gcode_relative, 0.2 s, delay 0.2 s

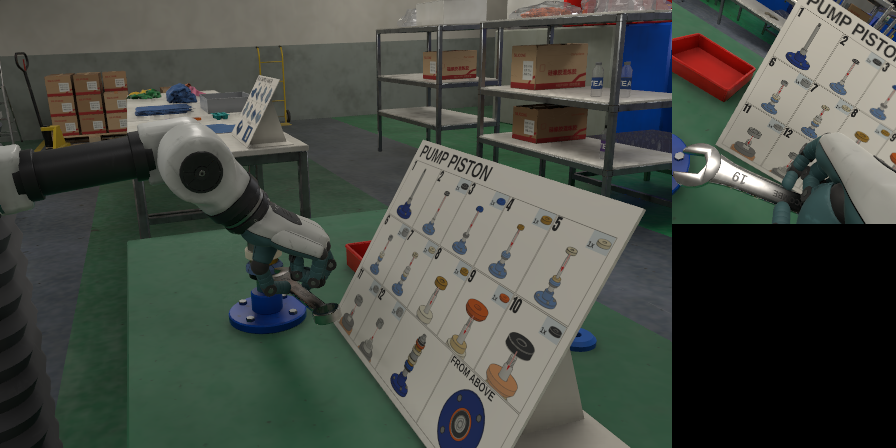R 491 -464 905, 5 15 -99, 100 -9 4, 6, tips 17 32 106, 18 61 109, 7 45 63, -11 43 56, -22 42 51. Base. Camera 265 -1150 1209, 36 89 -29, 92 -39 -4

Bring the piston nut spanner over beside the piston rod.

G91 G1 X-0.7 Y4.7 Z-16.7 A0.2 B0.1 C-0.8 S0.0
